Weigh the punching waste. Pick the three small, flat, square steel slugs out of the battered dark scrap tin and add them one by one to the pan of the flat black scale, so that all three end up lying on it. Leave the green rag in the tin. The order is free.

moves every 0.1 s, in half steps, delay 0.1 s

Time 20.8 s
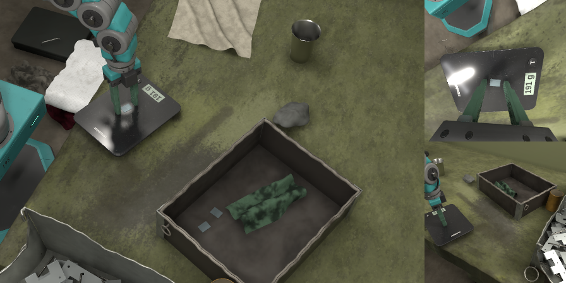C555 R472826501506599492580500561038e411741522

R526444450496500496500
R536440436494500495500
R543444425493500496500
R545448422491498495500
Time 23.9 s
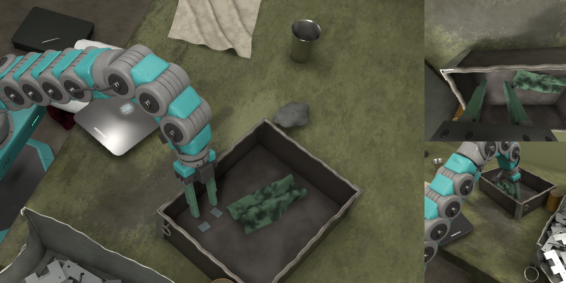C555 R518816426521594475577500563038e454766474

R501516499501500501500
R504532496503500503500
R505548491507500507500
R505558491512500508500
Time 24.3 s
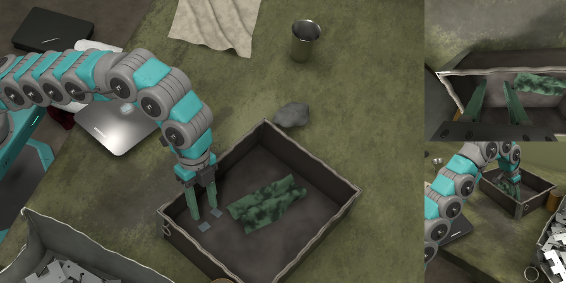C555 R519821425519595476577500563038e457770472

R504556493510500507500
R503542497506500505500
R500526500503500503500
R500518500501500501500
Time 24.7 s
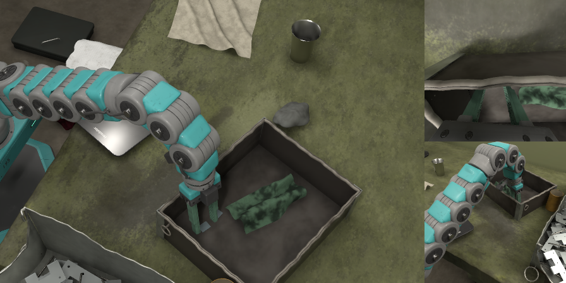C555 R520833424514598483577500563038e461777468

hold
R499502501
R499500501500498500462
hold
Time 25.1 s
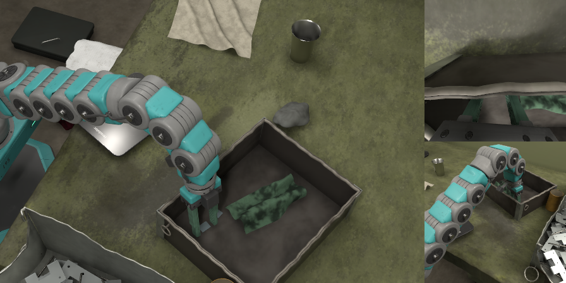C555 R520833424514598483577500563038e461777468

R499500501500500500500
hold
hold
hold
